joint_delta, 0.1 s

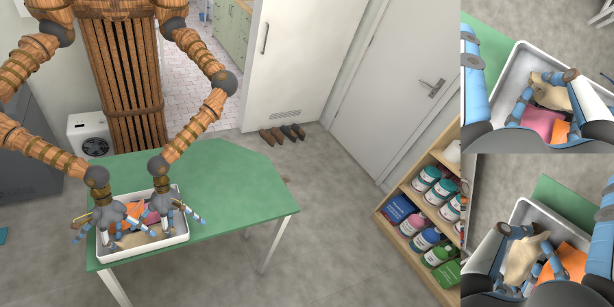R joints 34 81 -111 87 60 -58 -97, 823 -163 877, 37 0 -93, -89 28 -36, 31, tips 0 -25 179, 146 0 158, 0 25 179, -146 0 157. L joints 20 84 -115 81 64 -56 -121, 827 42 875, 37 0 -93, 89 -28 36, 31, tips 0 25 179, 140 0 163, 0 -26 179, -145 0 159. Torso joints 407. Base. Camera 1384 2 1860, -64 31 -70, 35 93 9

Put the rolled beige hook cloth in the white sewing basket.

R505512494507509505501501t500500499i501500500m500501500r500500500 L508506501509503498497501t500500500i504500497m500499500r499500499 T499 B500500500
